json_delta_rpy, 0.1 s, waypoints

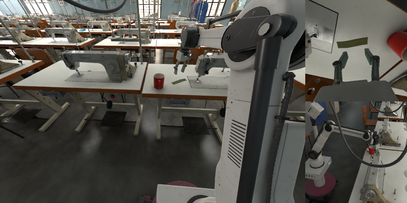R 809 53 852, 9 3 -100, -53 85 -3, 56. Base. Camera 63 206 1214, 73 5 -68, 7 -100 0

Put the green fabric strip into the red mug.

{"arm": {"position": {"x": 9.8, "y": -13.8, "z": -28.9}, "rotation": {"roll": -1.8, "pitch": 5.2, "yaw": 1.7}, "grip": 0.38}, "base": {"forward": 0.0, "left": 0.5, "turn_left": 0.0}}
